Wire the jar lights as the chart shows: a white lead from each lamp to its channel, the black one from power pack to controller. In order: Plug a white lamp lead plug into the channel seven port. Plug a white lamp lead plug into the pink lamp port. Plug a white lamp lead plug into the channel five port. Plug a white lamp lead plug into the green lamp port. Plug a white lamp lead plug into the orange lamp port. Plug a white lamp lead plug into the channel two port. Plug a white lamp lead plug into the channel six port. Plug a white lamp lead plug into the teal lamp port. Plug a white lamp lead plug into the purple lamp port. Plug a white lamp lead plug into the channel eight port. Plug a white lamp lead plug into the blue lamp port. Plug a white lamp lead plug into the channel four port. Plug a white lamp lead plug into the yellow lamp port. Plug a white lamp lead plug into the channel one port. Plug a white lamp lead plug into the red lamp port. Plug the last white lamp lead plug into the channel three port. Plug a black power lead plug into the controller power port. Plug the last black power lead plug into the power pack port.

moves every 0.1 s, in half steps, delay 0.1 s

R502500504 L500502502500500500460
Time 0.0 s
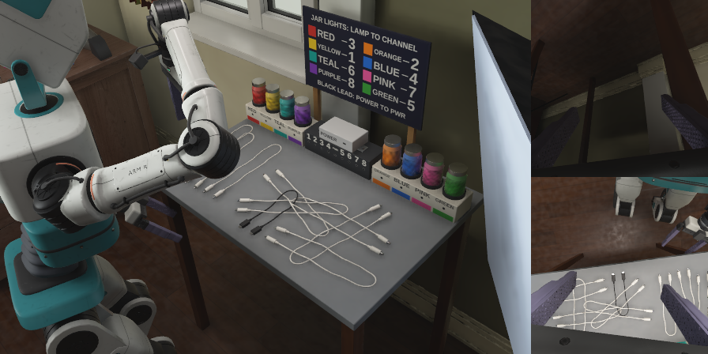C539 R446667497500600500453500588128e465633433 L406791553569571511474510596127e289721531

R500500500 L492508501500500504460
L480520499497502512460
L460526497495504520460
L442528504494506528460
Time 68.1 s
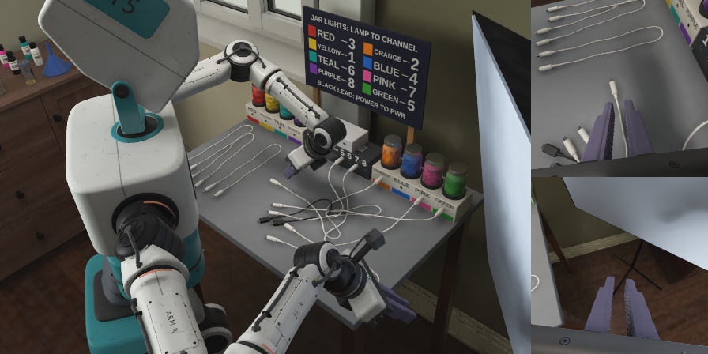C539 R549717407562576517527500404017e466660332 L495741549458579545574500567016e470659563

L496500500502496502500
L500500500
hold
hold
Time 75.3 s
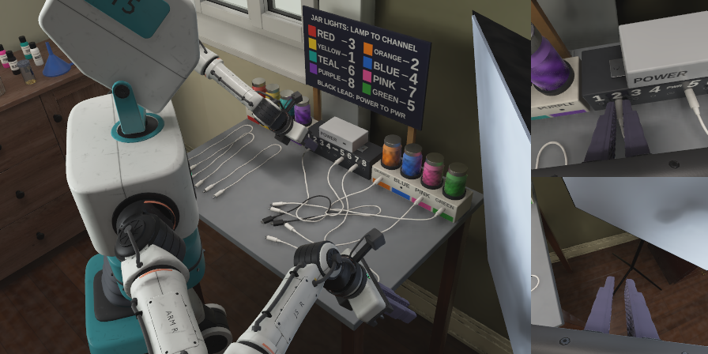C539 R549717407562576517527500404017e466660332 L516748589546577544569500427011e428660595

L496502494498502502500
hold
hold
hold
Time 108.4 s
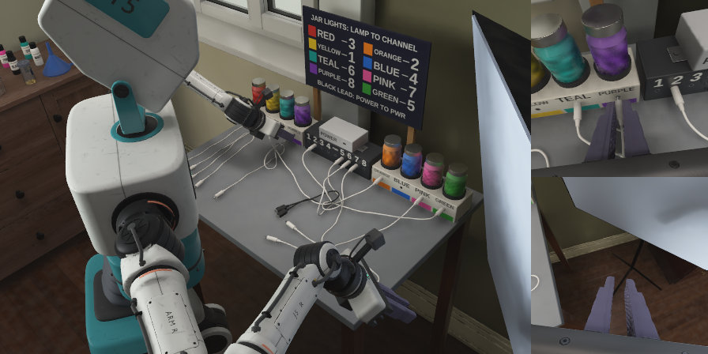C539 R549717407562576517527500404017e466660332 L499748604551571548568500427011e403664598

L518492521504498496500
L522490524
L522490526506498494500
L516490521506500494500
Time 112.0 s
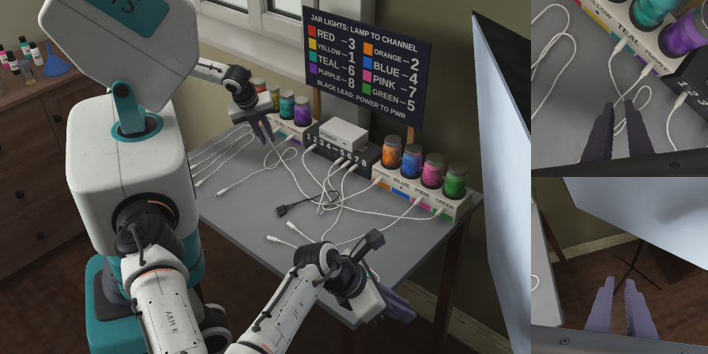C539 R549717407562576517527500404017e466660332 L481741589523595521596475511017e395662597

L459502463460418521500
L459502461464418527500
Re500500502 L461502461470418530500e530492502
L461502461475416534500e530492502
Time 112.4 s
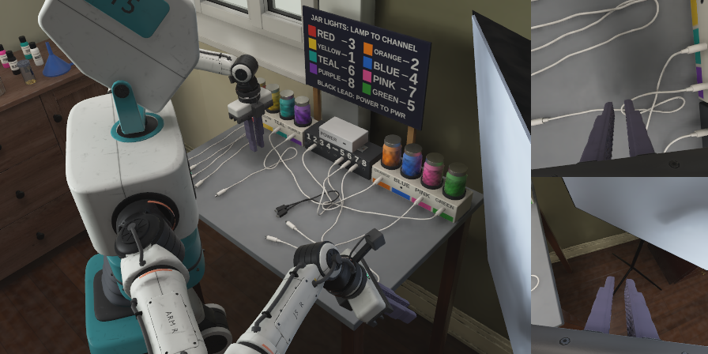C539 R549717407562576517527500404017e466660332 L471741580497600496565505575017e400661598

L463502459481416539500e534498501
L461504459485418545500e536502501
L463504461488420547500e538502501
L467504459494424552500e538502501
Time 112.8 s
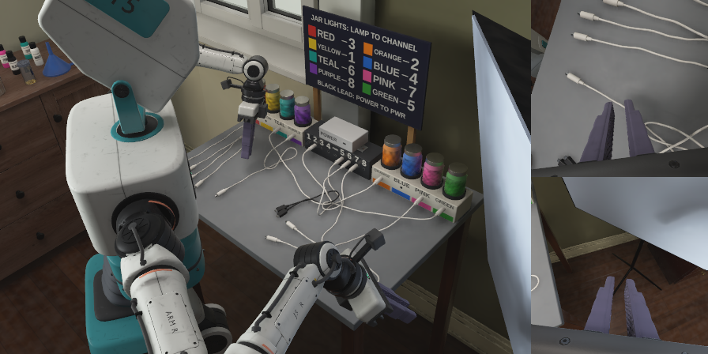C539 R549717407562576517527500404017e466660332 L464741572477595477511526596017e406661598

L469504460498426556500e542504499
L469504462504430558500
L472502466506440557500
L478504472506452549500
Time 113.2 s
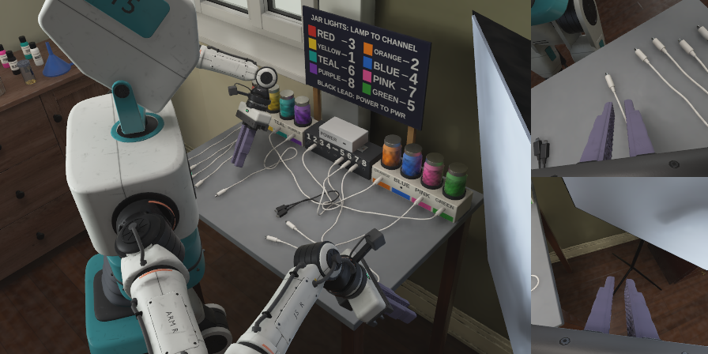C539 R549717407562576517527500404017e466660332 L456742562455578457445514582017e417662597

L485504481505466534500
L491502489503482520500
L496500496501492508500
L498500498502498502500
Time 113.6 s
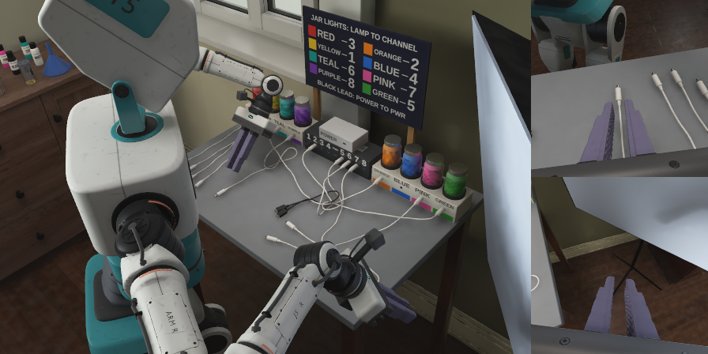C539 R549717407562576517527500404017e466660332 L454743559450571450430500571017e420664597

L500500500
hold
hold
L496504498500500500509
L491508491
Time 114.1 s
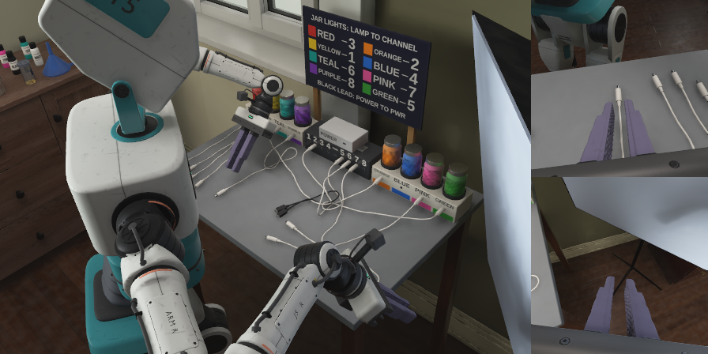C539 R549717407562576517527500404017e466660332 L454743559450571451430500571017e420664597

L481520481500502500500
L472530470500504500500
L466538465498504500500
L468540468498504500500
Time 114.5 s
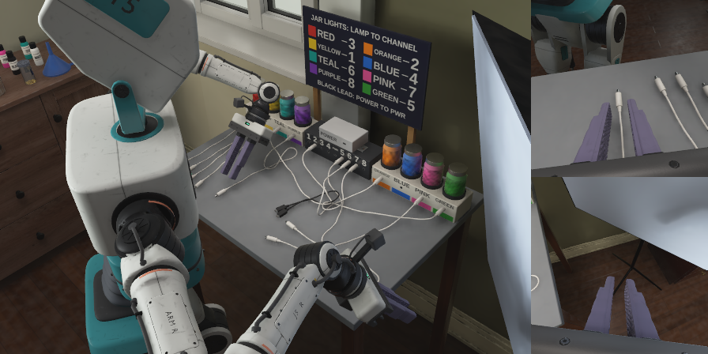C539 R549717407562576517527500404017e466660332 L450747555449571452431500573026e418665597

L478534478
L489526487
L494516496
L500508500
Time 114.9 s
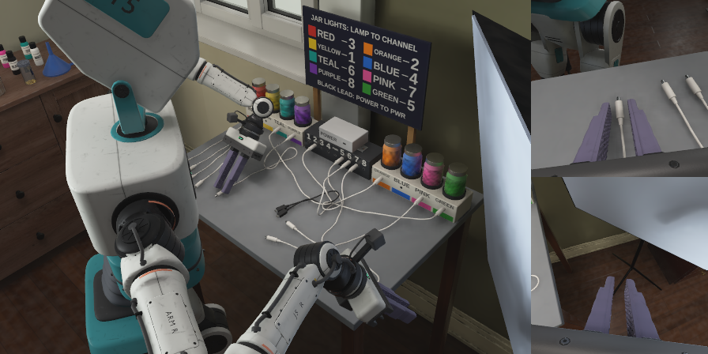C539 R549717407562576517527500404017e466660332 L445755550448570452433500574026e418668597

hold
hold
L500502500500500500474
hold
hold
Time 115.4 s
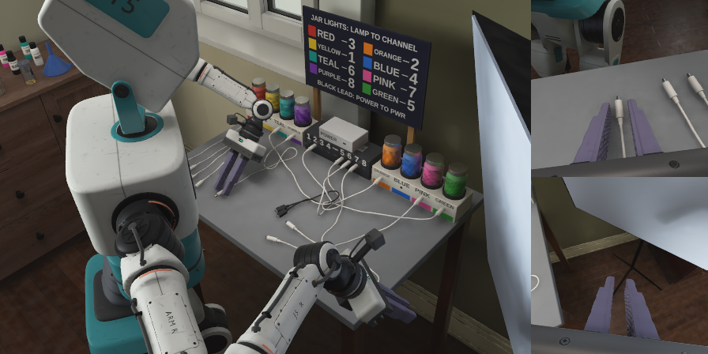C539 R549717407562576517527500404017e466660332 L445755550448570452432500574026e418668597

hold
hold
hold
L502500498
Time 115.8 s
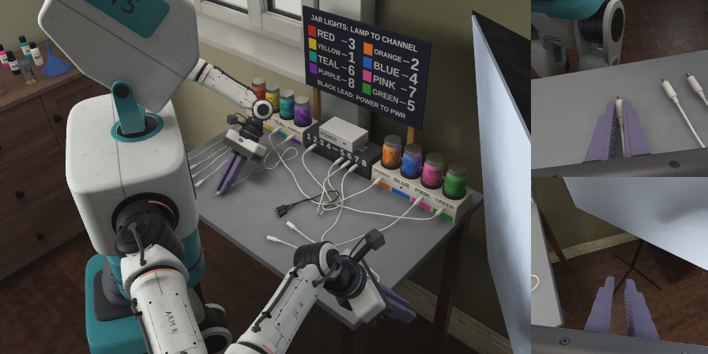C539 R549717407562576517527500404017e466660332 L445755550447570452433500574010e418668597

L500494498
L500482498
L500462500e490482503
L504448500500502498500
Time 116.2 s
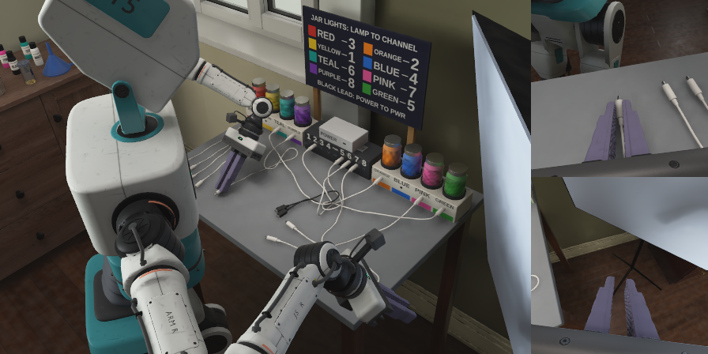C539 R549717407562576517527500404017e466660332 L445751550448571452432501574010e417666597

L512450501499510490500
L524456500495520480500
L546460501493536465500
L566462501492552451500
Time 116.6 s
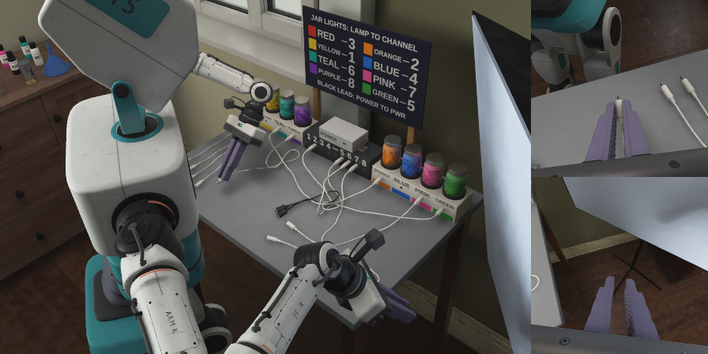C539 R549717407562576517527500404017e466660332 L449742550452576456442509581010e414663597

L578462502494564443500
L586462502496572442500
L592464503500578446500e537476493
L594468503506580448500e539472491
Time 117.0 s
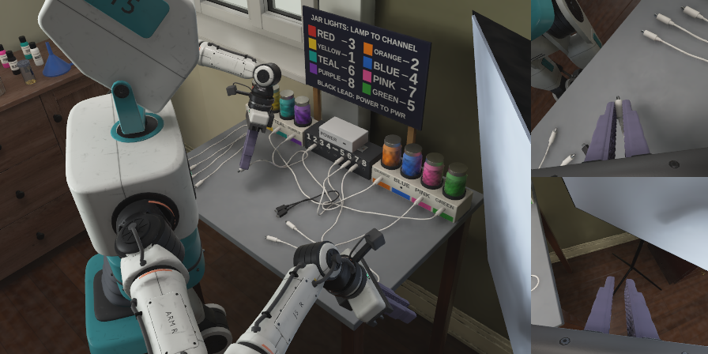C539 R549717407562576517527500404017e466660332 L467734551470592474497527596011e418660597

L594476503512582453500
L594482503515584457500
L594488503521584463500
L596492503527586466500
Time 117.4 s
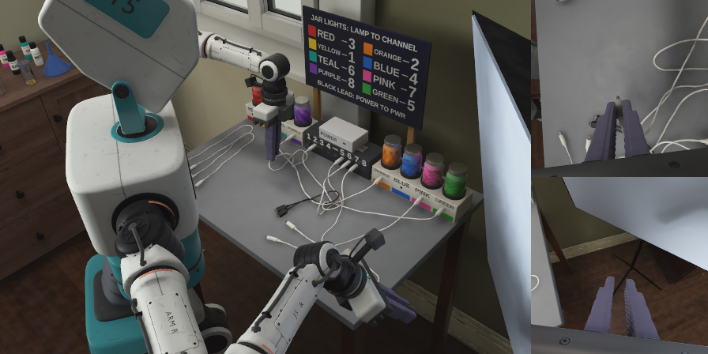C539 R549717407562576517527500404017e466661332 L488728552493600496562508578011e428655594

L598500501532586470500e552486478
L598506499536584477500e558488472
L598512499542584481500e560492468
L598520499547582485500e563498463
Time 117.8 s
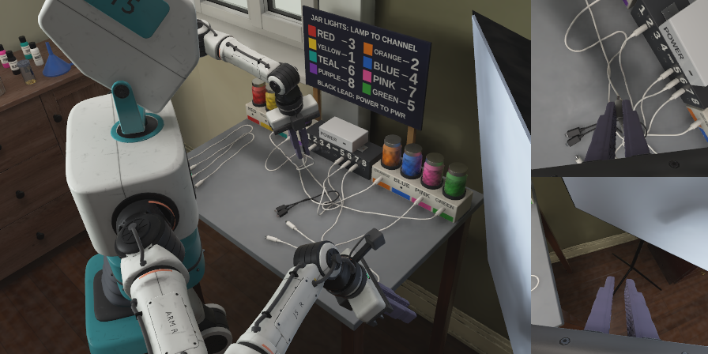C539 R549717407562576517527500404017e466660332 L510728552517597518595479522011e440652589

L598526499553580490500e565502457
L597530495557576494500e568506449
L591534495558570498500e569508441
L581538496556560500500
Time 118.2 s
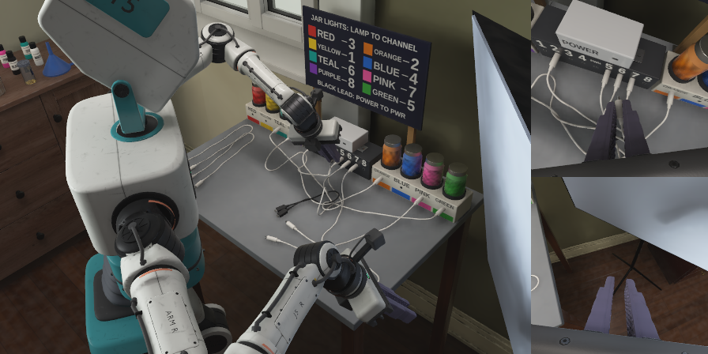C539 R549717407562576517527500404017e466660332 L534735551541581541584483449011e459653576

L562542497544544501500
L540548497530528502500
L520548501516514501500
L508544507506506500500
